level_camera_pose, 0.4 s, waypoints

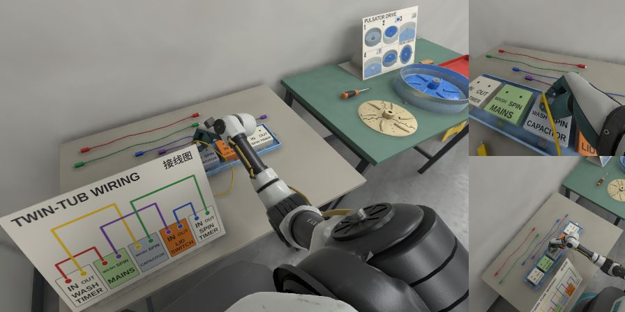R -142 611 540, -53 80 -28, -49 -2 87, 0, tips 16 36 124, 16 57 125, 7 45 63, -10 43 56, -22 42 51. Base. Camera 677, 0 77 64, 100 0 0
R464653385447580472451498587000t500500500i500500500m500500500r500500500l500500500 B500500500

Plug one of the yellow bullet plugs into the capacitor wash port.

R465655384443580482468498595000t504535482i507466480l501499500
